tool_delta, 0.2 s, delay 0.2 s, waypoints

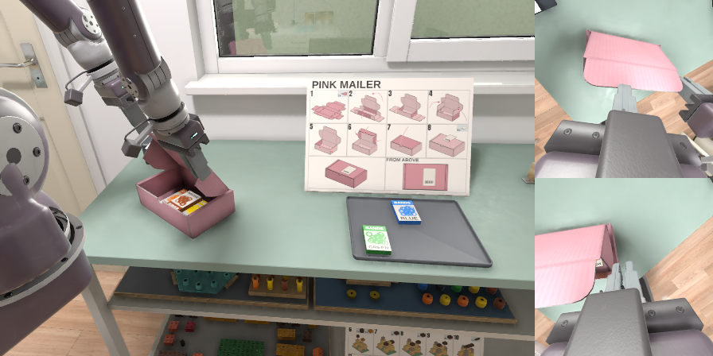R -151 354 611, 24 95 21, 77 -5 -63, 9. L -283 295 702, 32 94 8, 71 -18 -68, 0. Base. Camera 524, -2 52 85, 100 4 0

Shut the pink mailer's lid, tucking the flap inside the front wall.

R534503532508488473501 L465494520495495500500 B500500499
